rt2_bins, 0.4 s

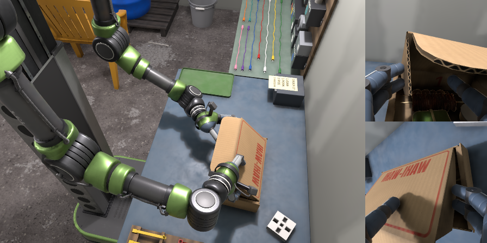R 546 -106 914, 31 50 -81, -12 -82 -55, 73, tips 0 -46 145, 12 44 147, -12 44 147. L 529 64 895, 96 -28 -8, -27 -95 14, 59, tips 0 39 145, 12 -38 147, -12 -37 146. Base. Camera 497 -505 1684, -17 59 -79, 97 23 -4

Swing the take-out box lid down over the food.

0 128 128 128 129 128 129 117 128 129 128 128 128 128 128 128 128 128 128 128 128 128 128 140 128 128 128 128 128 127 128 127 128 128 128 128
